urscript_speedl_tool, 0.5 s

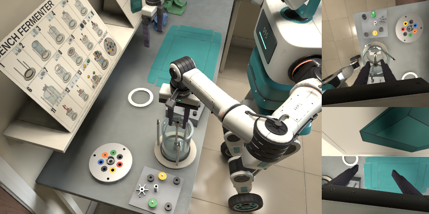R -31 741 1031, 0 100 0, 41 0 91, 128. L 64 776 560, 0 100 -1, -96 0 27, 40. Base. Camera 973, 0 77 63, 100 0 0

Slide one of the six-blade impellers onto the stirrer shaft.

speedl(in_tool([0.000, 0.000, 0.000, 0.00, 0.00, 0.00]), a=5) # right
rq_move(0) # right
speedl(in_tool([-0.001, 0.001, 0.054, 0.00, 0.00, 0.00]), a=5) # left
rq_move(194) # left
set_base([0.000, 0.000, 0.000])
